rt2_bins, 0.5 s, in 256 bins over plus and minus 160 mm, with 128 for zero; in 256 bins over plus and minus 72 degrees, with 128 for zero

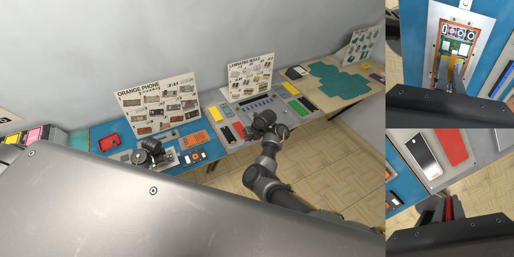R 532 -211 141, 0 0 -100, 36 -93 0, 16. L 316 278 37, 0 0 -100, 80 60 0, 11. Base. Camera 116 17 841, 50 13 -86, 26 -97 0

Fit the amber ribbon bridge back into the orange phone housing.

0 128 128 128 128 128 128 254 128 128 124 128 128 128 234 128 128 128
